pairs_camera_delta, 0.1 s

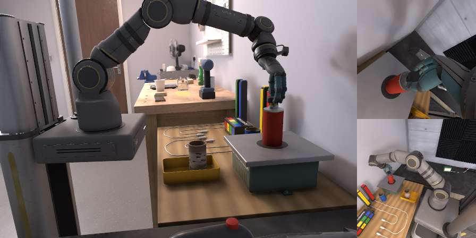R 270 -60 708, 4 97 25, 3 24 -97, 32, tips 13 19 104, 18 62 105, 3 64 106. Base. Camera 365, -5 -97 -24

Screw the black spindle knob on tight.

position x=+0 y=-1 z=+1 rotation rx=-0.5 ry=-6.7 rz=-2.1 grip=+3 thumb thumb_x=+0 thumb_y=-2 thumb_z=+0 index index_x=+0 index_y=+1 index_z=+0 middle middle_x=+0 middle_y=+2 middle_z=+0 | base forward=+0 left=+0 turn_left=+0.0
